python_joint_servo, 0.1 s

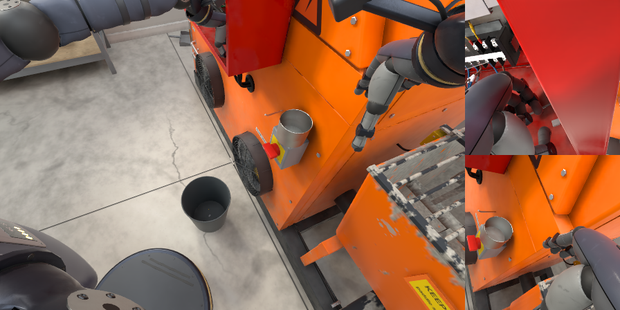R joints 11 104 12 116 96 -72 29, 447 -401 1171, 0 0 -100, 100 0 0, 96, tips 15 -12 123, 21 106 124, 4 106 125, -13 107 122, -28 104 102. L joints 90 -4 -90 31 -84 48 -161, 745 -84 1018, -7 -31 -95, -94 33 -4, 8, tips 17 -31 106, 18 -63 108, 6 -43 74, -10 -40 66, -21 -39 60. Torso joints 693. Camera 155 -305 1406, 53 19 -83, 37 -93 2
right.servo_j([0.198, 1.814, 0.218, 2.021, 1.670, -1.260, 0.514])
right.gripper.move(0.096)
right.move_thumb(0.015, -0.012, 0.123)
right.move_index(0.021, 0.106, 0.124)
right.move_middle(0.004, 0.106, 0.125)
right.move_ring(-0.013, 0.107, 0.122)
right.move_little(-0.028, 0.104, 0.102)
left.servo_j([1.572, -0.064, -1.566, 0.539, -1.469, 0.833, -2.815])
left.gripper.move(0.008)
left.move_thumb(0.017, -0.031, 0.106)
left.move_index(0.018, -0.063, 0.108)
left.move_middle(0.006, -0.043, 0.074)
left.move_ring(-0.010, -0.040, 0.066)
left.move_little(-0.021, -0.039, 0.060)
torso.move(0.693)

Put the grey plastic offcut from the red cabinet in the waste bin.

right.servo_j([0.199, 1.814, 0.217, 2.021, 1.669, -1.260, 0.514])
left.servo_j([1.580, -0.098, -1.594, 0.513, -1.494, 0.842, -2.804])
left.move_index(0.017, -0.063, 0.108)
left.move_little(-0.021, -0.039, 0.059)
